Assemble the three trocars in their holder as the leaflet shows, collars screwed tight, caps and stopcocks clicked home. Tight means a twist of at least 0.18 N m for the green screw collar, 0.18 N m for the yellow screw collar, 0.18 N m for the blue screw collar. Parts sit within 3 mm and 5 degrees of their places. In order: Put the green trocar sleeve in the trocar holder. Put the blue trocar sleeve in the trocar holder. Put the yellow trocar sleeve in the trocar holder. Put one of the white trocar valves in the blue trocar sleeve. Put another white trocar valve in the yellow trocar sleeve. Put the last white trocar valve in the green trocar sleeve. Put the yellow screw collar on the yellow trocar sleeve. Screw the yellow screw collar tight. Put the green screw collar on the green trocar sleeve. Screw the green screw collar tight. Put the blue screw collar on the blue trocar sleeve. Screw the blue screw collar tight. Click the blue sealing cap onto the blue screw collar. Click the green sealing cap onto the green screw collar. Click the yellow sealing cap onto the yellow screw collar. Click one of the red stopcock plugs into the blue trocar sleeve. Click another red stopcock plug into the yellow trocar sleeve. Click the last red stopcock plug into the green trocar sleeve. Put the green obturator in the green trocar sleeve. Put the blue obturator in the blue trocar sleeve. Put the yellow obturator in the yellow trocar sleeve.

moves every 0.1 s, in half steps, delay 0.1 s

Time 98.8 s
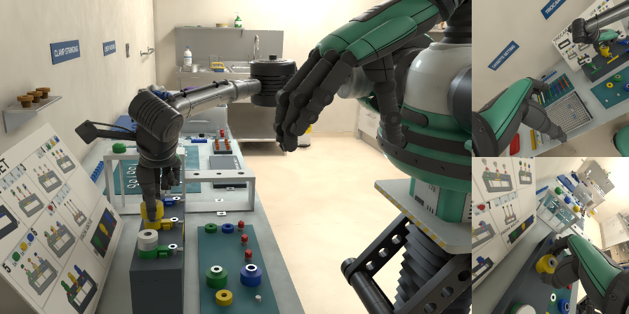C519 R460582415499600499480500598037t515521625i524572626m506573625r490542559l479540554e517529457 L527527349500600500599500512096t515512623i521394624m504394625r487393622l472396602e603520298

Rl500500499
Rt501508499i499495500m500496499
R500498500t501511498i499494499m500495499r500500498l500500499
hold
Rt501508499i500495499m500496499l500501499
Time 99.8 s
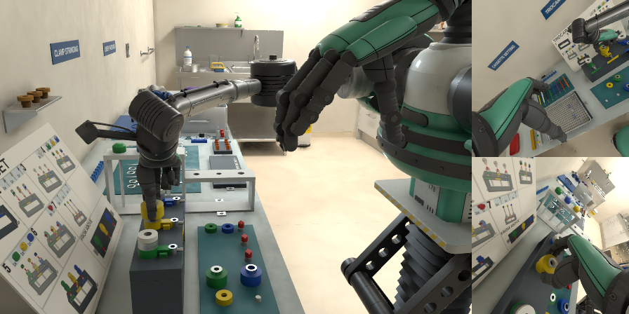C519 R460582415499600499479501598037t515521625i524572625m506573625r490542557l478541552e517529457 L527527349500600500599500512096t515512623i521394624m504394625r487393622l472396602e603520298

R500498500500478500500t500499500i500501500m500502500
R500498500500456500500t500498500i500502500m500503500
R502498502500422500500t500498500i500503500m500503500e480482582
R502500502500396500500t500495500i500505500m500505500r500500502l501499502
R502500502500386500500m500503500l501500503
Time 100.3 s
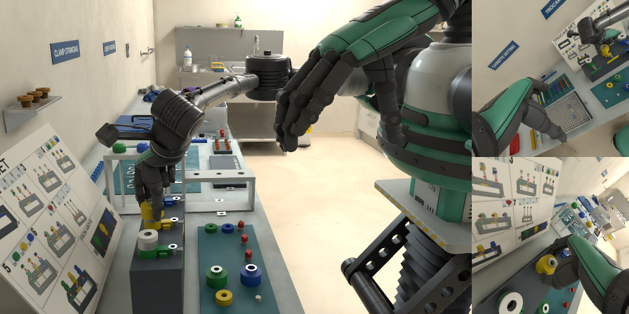C519 R460582414499600499441500581043t515518625i524575625m506576625r490542557l477541552e514528467 L527527349500600500599500512096t515512623i521394624m504394625r487393622l472396602e603520298

R502500500500386500500m500502500r500498506l501498505e499484613
R502500500500384500500r500500504l501499503
R502500500500384500500r500501504l500500503e514492604
R502500500498384500500r500500502l500500502
R502498502498388500500r500500502
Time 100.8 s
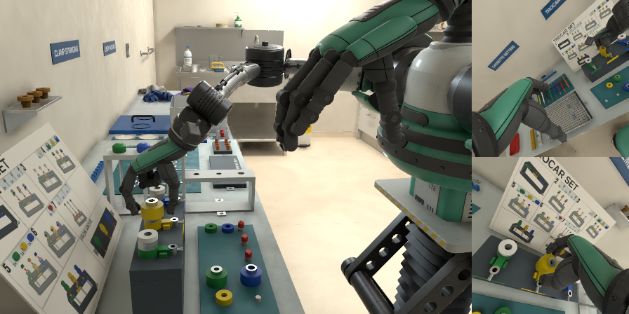C519 R460582415500600500400500493049t515515625i524579625m506579625r490542563l478540557e514524494 L527527349500600500599500512096t515512623i521394624m504394625r487393622l472396602e603520298

R500500502498396500500e516502554
R498498502498404500500r500499501l501500501
R496498500498408500500r500499501
R498498500498410498500e498522496
R498500500498410498500r500499501l500499501
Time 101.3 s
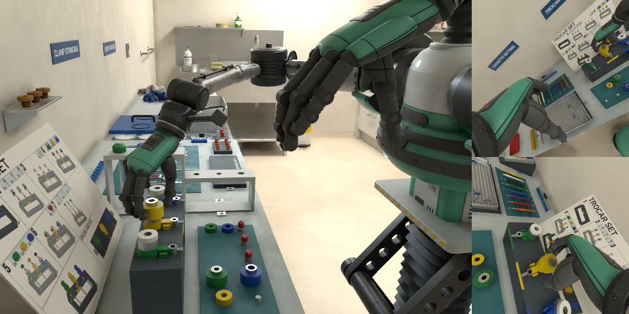C519 R461582415500600500442500418049t515515625i524579625m506579625r490541565l479540559e517526507 L527527349500600500599500512096t515512623i521394624m504394625r487393622l472396602e603520298

R498498500500406500500
R500502500500404500500
R500498498498434500500
R500500498498470500500
hold
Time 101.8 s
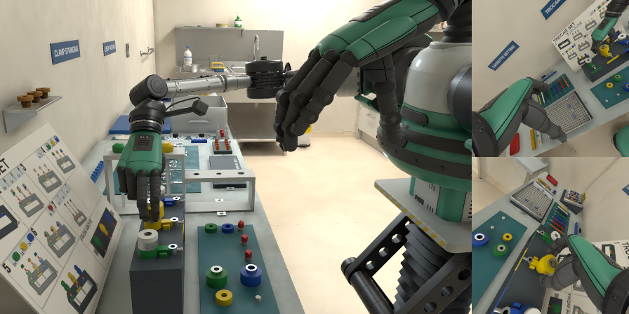C519 R460582415500600499507499400049t515515625i524579625m506579625r490540566l478539560e515533497 L526527349500600500599500512096t515512623i521394624m504394625r487393622l472396602e603520298

hold
hold
hold
hold
R498502502
hold
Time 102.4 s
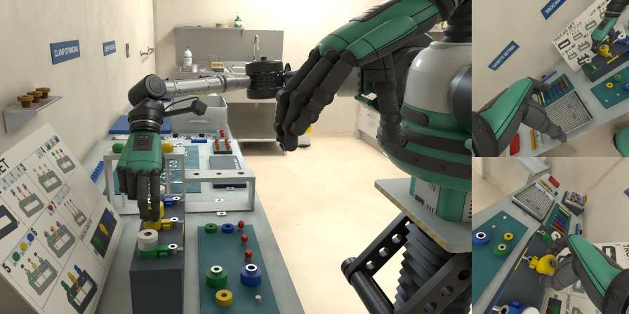C519 R460582415500600500508500400049t515515625i524579625m506579625r490540566l478539560e515533496 L527527349500600500599500512096t515512623i521394624m504394625r487393622l472396602e603520298

R500500502
hold
hold
Rt500505500i500495500m500495500
R500500500500502500500
R500500500500504500500t500505500i500495500m500495500
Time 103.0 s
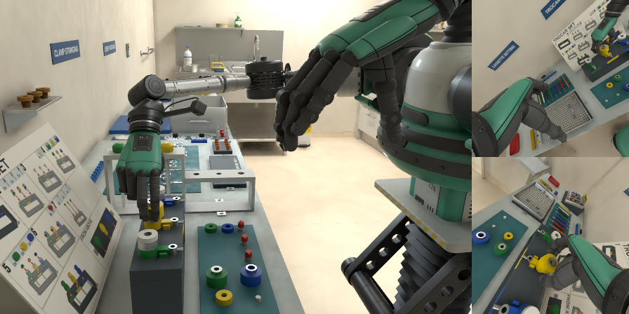C519 R460582415500600500508500400045t515517625i524576625m506576625r490540566l478539560e515533496 L527527349500600500599500512096t515512623i521394624m504394625r487393622l472396602e603520298

R500500500500506500500t500505499m500497499
R502500502500518500500t501519495i499491498m500491497r500501498l501501498
R502498500500534500500t503531490i498485496m500485495r500500497
R500498500500558500500t502528491l501501497
R500498500500578500500t503527492i498485497m499485496r500500497
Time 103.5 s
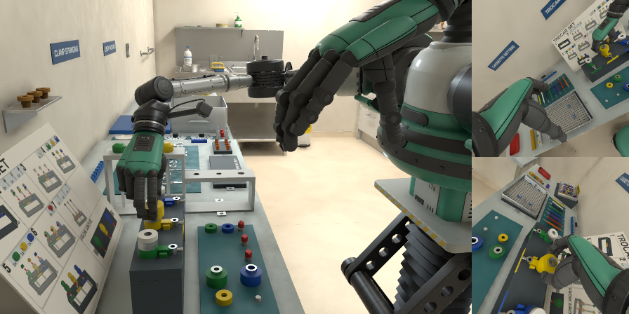C519 R460582415500600500490500400034t515523624i524572625m507572625r490540564l479540558e515533500 L527527349500600500599500512096t515512623i521394624m504394625r487393622l472396602e603520298

R502498500500588502500t503523493i498487497m499487496r500500497l501500498
R502498500500590500500t502519495i499490498m499490497r500500497l500500498
R502498498498590500500t501512497i499493499m500493498r500500497l500500498
R500498498498594500500t501507499i500495500m500496499l500500498
R500498498500600500500t501504500i500497500m500497500r500501497l500501498
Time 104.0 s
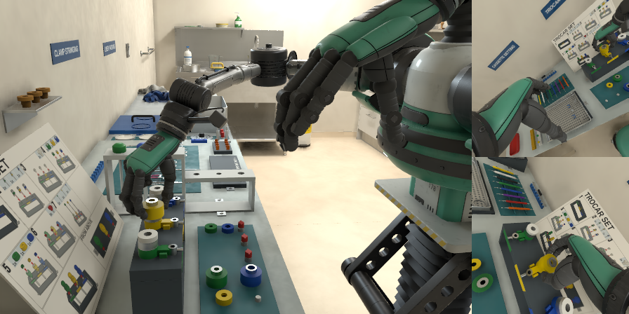C519 R460582415500600499424499435035t515522624i524572625m506572625r490540560l479540555e517526507 L527527349500600500599500512096t515512623i521394624m504394625r487393622l472396602e603520298

R498498500500608500500t501503500i500498500m500498500l500501498
R498500500500612500500t501503500r499502499l500501499
R498500500500614500500t501503499m500499499r499501501l500500501e481498407
R498500498502616498500t501502500i499499500r500500503l500499502
R498498500502616498500r500499503l501499503
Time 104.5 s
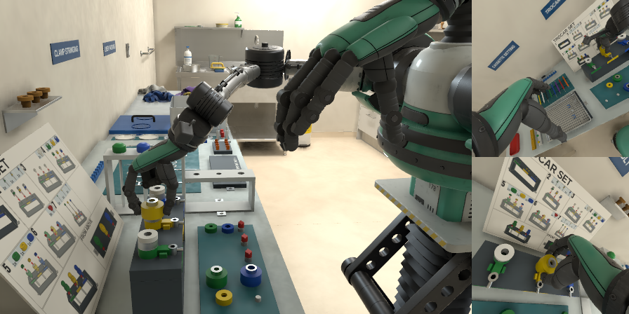C519 R460582415499600498403500523037t515520624i524572626m506572625r490542558l478541553e514525493 L527527349500600500599500512096t515512623i521394624m504394625r487393622l472396602e603520298

R500500498500616498500t501506499i499498499m500498500r500499503e502514385
R502500500502616498500t501511498i500496499m500496499r500501500l501500500
R502500500502614498500r500501498l500501498
R504502500502584498500t502511498i500496499m500496499
R504502500500540500500t502510498r500501497l500501498
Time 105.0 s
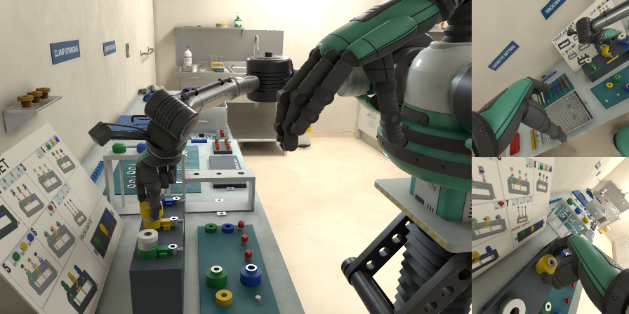C519 R459582415499600499466500594036t514521624i524572625m506572625r490542560l479541554e515528465 L527527349500600500599500512096t515512623i521394624m504394625r487393622l472396602e603520298

R502500500l500501498
Rr500501498
hold
hold
R500500500500498498500r500500499l500500499
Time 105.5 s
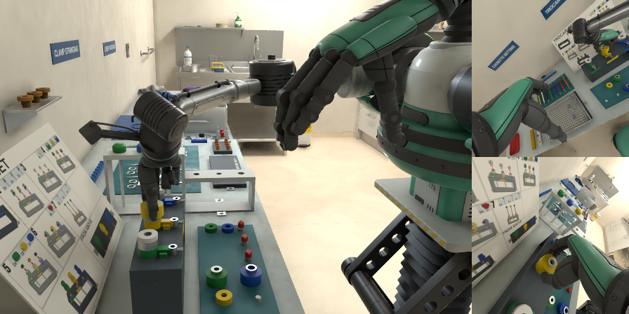C519 R460582415499600499474500597036t515521624i524572625m506572625r490543557l478542552e516529459 L527527349500600500599500512096t515512623i521394624m504394625r487393622l472396602e603520298

R500500500500494498500t501504500i500498500m500498500
R500500500500482500500t500499500i500501500m500501500r500500501l500500501
R500500500500464500500r500500501l500500501
R500500500500432500500t500499500i500502500m500502500e483484573
R500498502500404500500t500498500i500502500m500503500
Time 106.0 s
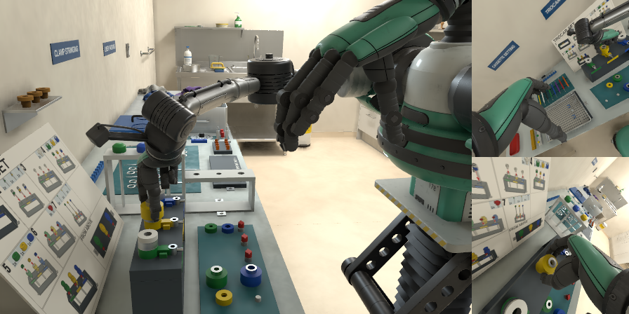C519 R460582415499600500457500590039t515520624i524573625m506573625r490543557l478542552e515529463 L527527349500600500599500512096t515512623i521394624m504394625r487393622l472396602e603520298

R502500502500388500500t500496500i500504500m500504500
R502498502500386500500t500496500i500504500m500504500r500498503l501498502e498480615
R502500502500384500500t500497500r500498504l500499503
R502498502498384500500r500497504l501498505
R502500500498384500500r500500505e517500593
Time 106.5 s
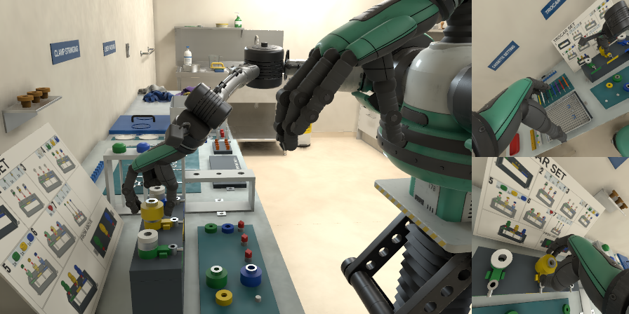C519 R460582415499600500401499514048t515515624i524578625m506578625r490541560l478540555e513524489 L527527349500600500599500512096t515512623i521394624m504394625r487393622l472396602e603520298

R500498500498386500500r500500504l501499504
R498498500498394500500r500501503l500500502e517500556
R498498502498402500500r500500502l500500502
R498498502498408500500
R498500500498410500500
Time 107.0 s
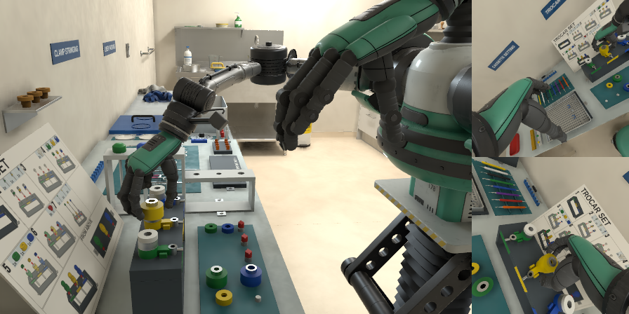C519 R461582415500600500430500429049t515515624i524578625m506578625r490540565l478539559e517525507 L527527349500600500599500512096t515512623i521394624m504394625r487393622l472396602e603520298

R496500500498410500500
R496500500500406500500
R498500500500402500500
R500498500498424500500
R502500498498462500500
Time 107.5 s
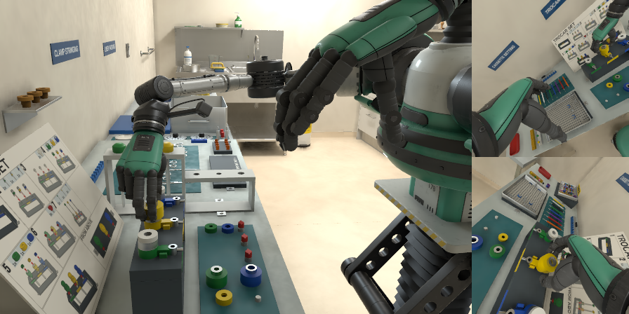C519 R460582415500600500503500400049t515515624i524578625m506578625r490540566l479539560e515533500 L527527349500600500599500512096t515512623i521394624m504394625r487393622l472396602e603520298

hold
hold
R500498502
hold
hold
hold
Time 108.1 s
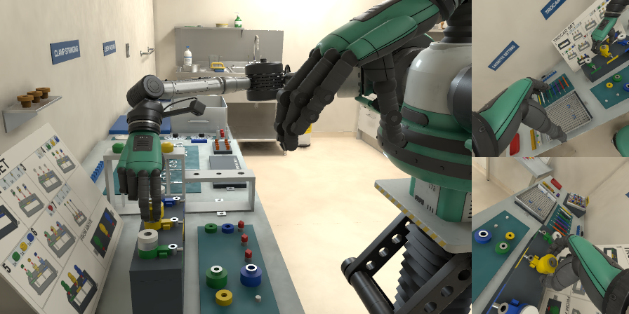C519 R460582415500600499512499401049t515515624i524578625m506578625r490540566l479539560e515534496 L527527349500600500599500512096t515512623i521394624m504394625r487393622l472396602e603520298

R500498502
R500498502
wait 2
Rt500504500i500497500m500497500
Rt500505500i500495500m500495500
R500500500500502500500t500505500m500495500
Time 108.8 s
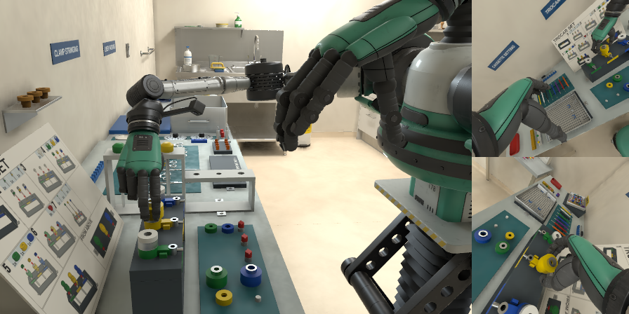C519 R460582415500600499512499401048t515515624i524578625m506578625r490540566l479539560e515534496 L527527349500600500599500512096t515512623i521394624m504394625r487393622l472396602e603520298

R500500500500506500500t500501500i499500500m500499500
R500500500500518500500t501512498i499495499m500495498r500500499l500500499
R500500502500534500500t502527492i498488497m500488495r500500497l501500497
R500498502500560500500t504540484i498480495m499481493e510480548
R500498500500582500500t503530489i498484496m500485495r500500497
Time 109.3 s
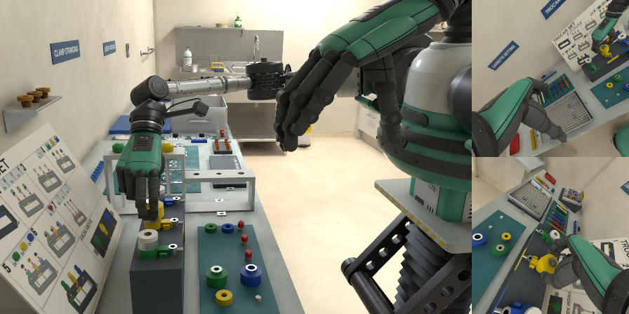C519 R460582415500600500499500400035t515523624i523573625m506573624r490540565l479539559e515534499 L527527349500600500599500512096t515512623i521394624m504394625r487393622l472396602e603520298

R502498500500592500500t503528491m500484496r500500497l501500497
R502498498500592500500t502523493i499486497m500487497
R500498498500592500500t501517495i499489498m500490497r500500497
R500500498500596500500t501511498i499493499m500493498r500500497l500500498
R500500498500600500500t501507499i499495500m500495499l500500498
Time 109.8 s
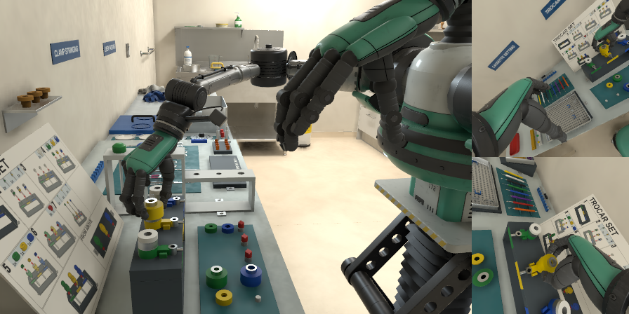C519 R460582415500600500431500428034t515524624i524572625m506573625r491540560l480539555e517526507 L527527349500600500599500512096t515512623i521394624m504394625r487393622l472396602e603520298

R500498498500606500500t501505500i499496500m500497500r499501498l500500498
R498500500500614500500t501504500i499498500l500501499
R498500500500618500500t501503500m500498500r499502500
R498500500500620500500t501503500i500499500m500499500r500501501l500501501e485506391
R500500500502620500500t501502500r500501502l500500502
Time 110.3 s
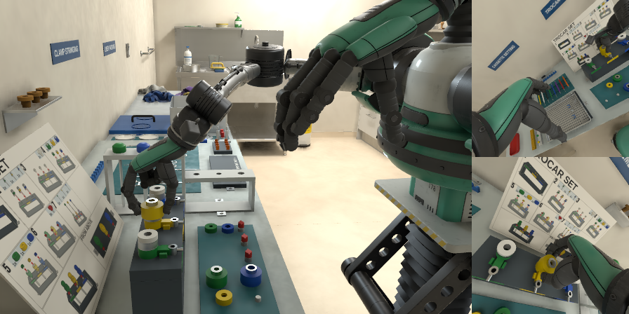C519 R460582415500600498401500513037t515521625i524572625m506572625r490541558l479540552e514525493 L527527349500600500599500512096t515512623i521394624m504394625r487393622l472396602e603520298

R500500500502620500500r500500503l500500503
R500502500502616498500i499500500m501500500r500500503
R500502500500610498500r500499503l501499502e520516384
R502502500500590498500t502502500l501499502
R504500500500550498500
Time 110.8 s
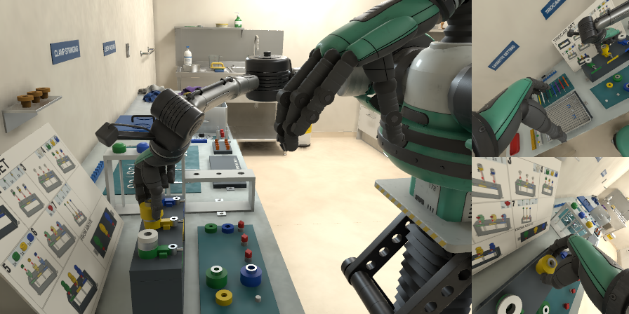C519 R459582415498600499458500591038t514520625i523573626m507573626r490541562l478540556e515528465 L527527349500600500599500512096t515512623i521394624m504394625r487393622l472396602e603520298

R502502500500518498500r500500501
Ri500499500m499500500r500500501l500500501
R502500500
R500500500500498500500t500501500
R500500500500496500500t499500500i500500499m501500500
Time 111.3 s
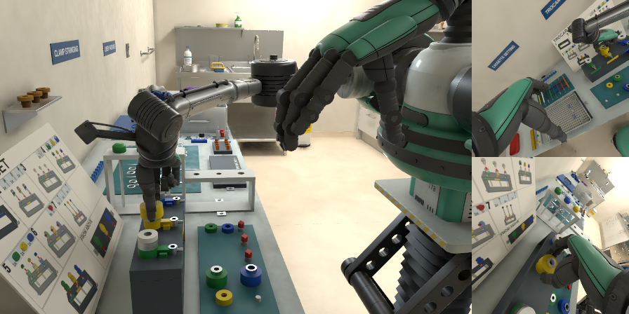C519 R460582415499600500480500598038t515520625i523573626m506573626r490541563l479539558e517529457 L527527349500600500599500512096t515512623i521394624m504394625r487393622l472396602e603520298

R500500500500490500500t500499500i500501500m501501500r500500499l500500499
R500500500500478500500t500498500i500502500m501502500
R500498500500456500500t500497500i500503500m500503500
R500498502500424500500t500497500i500503500m500503500e480484580
R500500502500400500500t500495500i500504500m500504500r500500501l501500501
